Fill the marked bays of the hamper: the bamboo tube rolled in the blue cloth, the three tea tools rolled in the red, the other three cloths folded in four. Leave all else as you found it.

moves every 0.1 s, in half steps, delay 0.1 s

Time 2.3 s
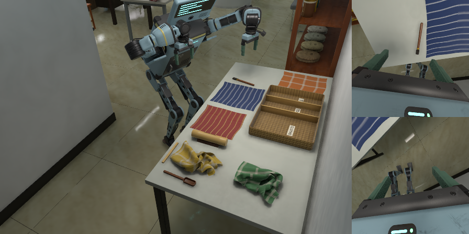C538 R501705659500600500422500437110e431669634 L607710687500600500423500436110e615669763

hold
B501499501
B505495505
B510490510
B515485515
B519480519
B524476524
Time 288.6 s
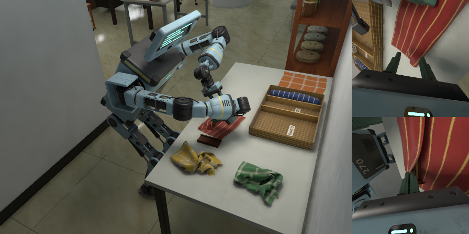C538 R535752564434567534560574469002e496703528 L551742590544587477423550540049e558670670

L527480492511500522496e498494505
L529488491511500522500e500500500
L530492488511500522496
L528498489511500522500
L528500489512500521496
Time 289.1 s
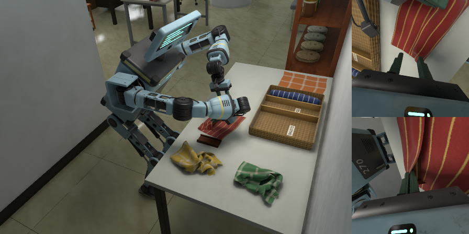C538 R535752564434567534560574469002e496703528 L558738588525596486415528545038e558672670

L524502491512500521500
L520502490511500522496
L519504493511498522500
L517504493512500521500
L511502496508500516500
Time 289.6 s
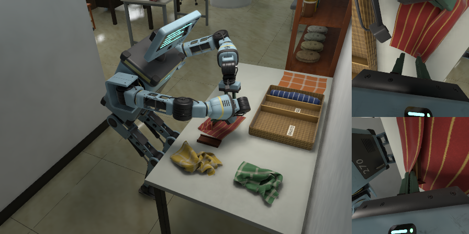C538 R535752564434567534560574469002e496703528 L564738585505600497411506546030e559677663

hold
L502500499
hold
hold
R509502495493500488490
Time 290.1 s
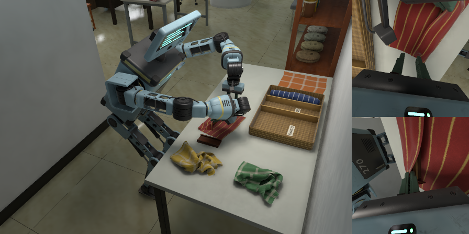C538 R535752564434567534560574469002e496703528 L565738585500600500411500546030e559678662

R515504490487500477500
R516504487485500472500
R517506489485502472500
R517506489484504474500
R515508490485506478500
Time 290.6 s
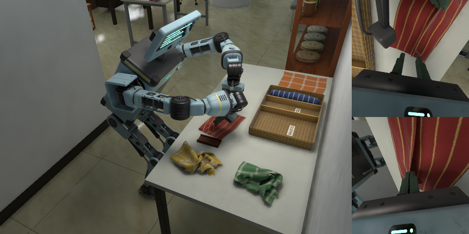C538 R539753561452584525574554460002e493697523 L565738585500600500411500546030e559678662

R513510490486508482500e488476485
R512512491486508482500e488478485
R512514491482510477500
R510516492481508473500
R506508493488504481500
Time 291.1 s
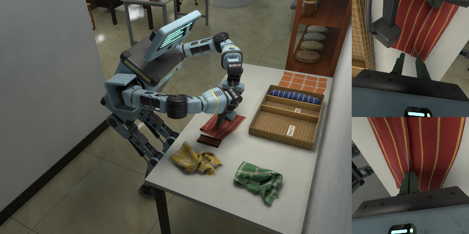C538 R542757559472595514579531448002e489691518 L565738585500600500411500546030e559678662

hold
R502502499
hold
hold
hold
R502498499500502500512 L505504496500502500500
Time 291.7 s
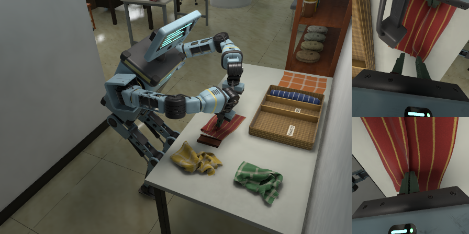C538 R543757559475596513580528447002e488691517 L565738585500600500411500546030e559678662

R503496497500502500522 L512508491500504500500
R507492495 L516512487502506499500
R509486495499500498500 L516514485500506500497
R508484493496502495500 L517516483500506500500
R509484490495506491500 L519518482500506500500
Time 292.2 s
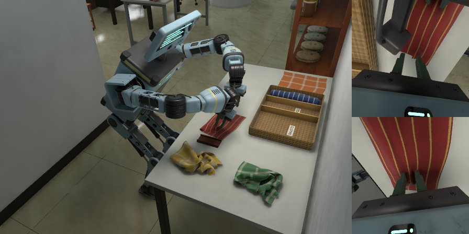C538 R544755557476596513580527446024e488690517 L568741582500600500413500550027e559681658

R513486489494508490500 L519522482500506500500e496510478
R516488485494508490500 L519526482500506500500
R519492482494508490500 L519526484499506498500
R522496479494508490500 L518530485499506498500
R522504479492508490500 L514530486500506500500
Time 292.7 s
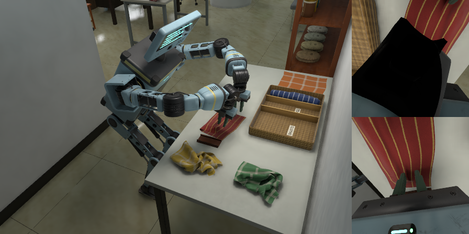C538 R548752554486599508578516439024e486687516 L574747577500600500416500555027e558685652

R522510479492508490500e496492500 L510530487500506500497
R519514482494506490500 L510526492500506500500
R514516486494506490500 L507524495500506500500
R509518490493508488500 L504520494500506500500
R504516494494508490500 L502520495500506500500
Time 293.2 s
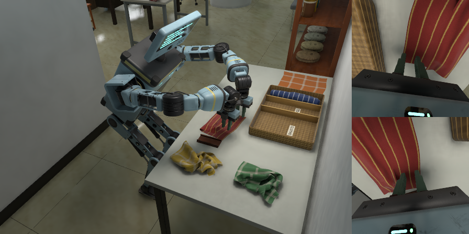C538 R553755549496600503574505433024e486687515 L576754575500600500420500559024e558690649

R501508497
hold
R501500502499500498500
L500500500
R500500500500500500500
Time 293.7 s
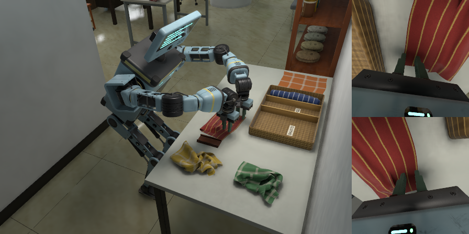C538 R553757549500600500573500431024e485687514 L576757574500600500421500561024e558691648

R500502500 L500502500
R502510499 L500510500
R504516499 L500516500
R501516497 L500516500
R500512500 L500512500
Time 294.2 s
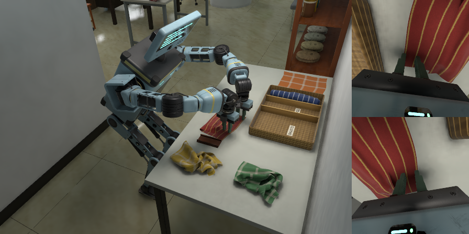C538 R554759548500600500573500431024e486688514 L576759574500600500421500561024e558693648

hold
R500502500 L500502500
hold
hold
R500502500500500500497 L500504500500500500496
R498504501500500500493 L498504501500500500490
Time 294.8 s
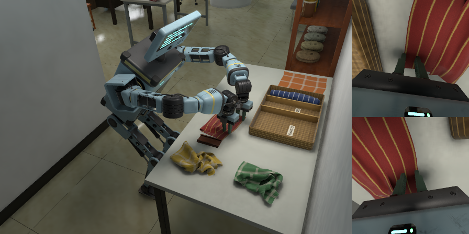C538 R554760548500600500573500431021e486689514 L576760574500600500421500561020e558693648

L499504503500500500496e500494500
L499504503500500500503
hold
hold
R500502500500500500496 L500504500500500500495
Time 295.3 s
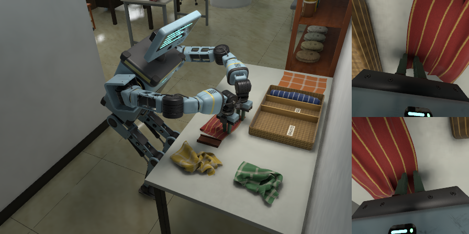C538 R553761548500600500573500431017e486689514 L576760574500600500421500561017e558692649

L498504501
R498502501
hold
hold
R500502500500500500497 L500504500500500500497
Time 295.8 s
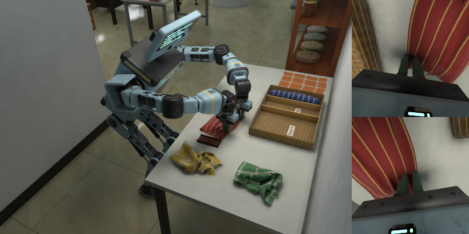C538 R553761549500600500573500431013e485689514 L576760574500600500421500561012e558692649

R501502502500500500497 L498504501
R501502502500500500497 L499504503500500500497
hold
R498502501501500502504 L498504501503500501506
hold
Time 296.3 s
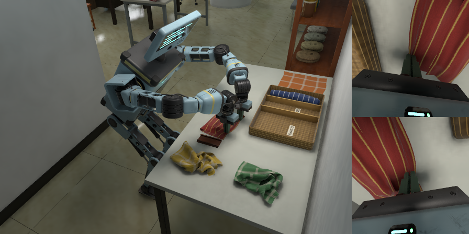C538 R553761549500600500573500431006e486689514 L576760575500600500421500561006e558692649

R500502500500500500495 L500504500500500500495
L499504503
R498502501
hold
hold
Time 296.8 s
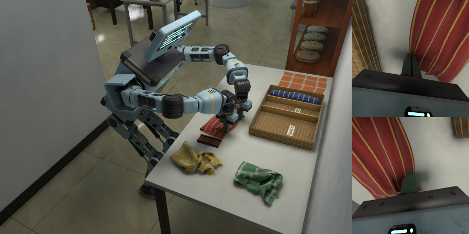C538 R553760549500600500573500431000e485689514 L575760575500600500421500561002e558692649

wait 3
R502502499500500500509
R502502499500500500517
R502502499
R503502497500500500512
hold
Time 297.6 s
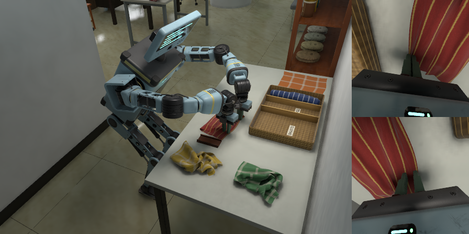C538 R553761549500600500573500431026e486689514 L575760575500600500421500561002e558692649

hold
R502504499
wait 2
R502506499500500500495
hold
R500506500
hold
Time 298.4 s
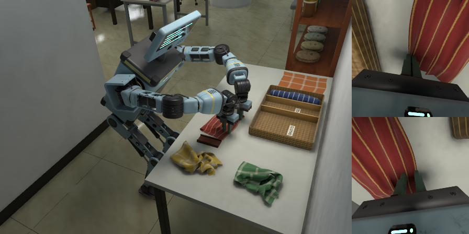C538 R553761549500600500573500431021e486689514 L575760575500600500421500561002e558692649

R500506500500500500496
R498506501
R498506501501500502496
R498506501
hold
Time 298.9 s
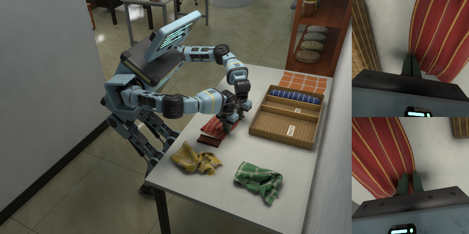C538 R553761549500600500573500431014e486689514 L575760575500600500421500561002e558692649

R498506501500500500496
hold
R498506501
hold
R498506501500500500497
hold
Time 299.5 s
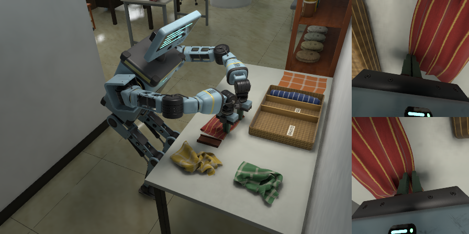C538 R553761549500600500573500431005e485689514 L575760575500600500421500561002e558692649

R499506503501500502504
hold
R498506501500500500495
R498506501
hold
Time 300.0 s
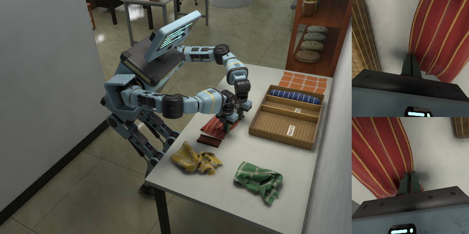C538 R553760549501600500573500431002e485689514 L575760575500600500421500561002e558692649

hold
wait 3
R495492504497500497500 L496488501497500497500
R491478505493500492500 L491472505495500491500
R488464509489498489500e489460498 L485456510490500487500
R483460511487496488500 L478450515490498485500
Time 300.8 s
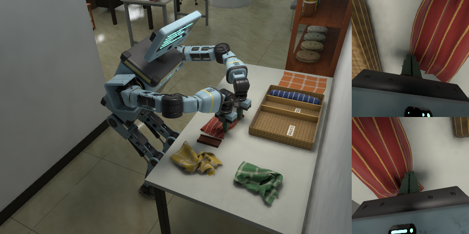C538 R551758550504600496573494432002e484684513 L574756576504600497421505561002e559688654

R478462515487494488500 L471450520488498485500
R472468517489492487500 L463460525489498487500
R469474520489492487500 L458468529490498487500e500460549
R466482524489494487500 L453476533490498487500e497462542
R463490525489494487500 L449488535490498487500
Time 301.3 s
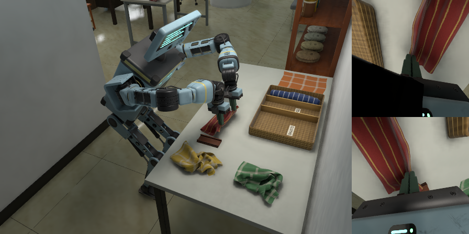C538 R545749555517598486575478438002e479675512 L565745582518597487422522558002e560677667

R463498525488492485500 L447500536490498487500
R464504523488492485500 L451512534490498485500
R466510522489494487500 L456520530490498485500
R469514520489494487500e504488511 L459526527490498487500
R471518520490492487500e508492514 L464528525490496487500
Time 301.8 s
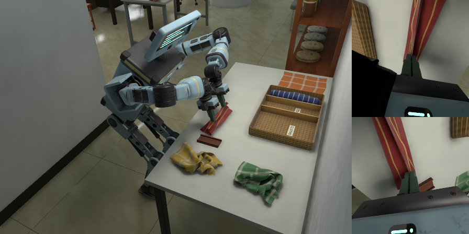C538 R535749561531592477575462446002e478671513 L552747591532592478425539553002e560675673

R475518518490492485500 L472528522490496485500
R478516515490494485500 L476528516490498485500
R481516512490494485500 L483526511492498484500e502508484
R486512508490494487500 L490520506490498487500e500508483
R493508505493496492500 L495512504
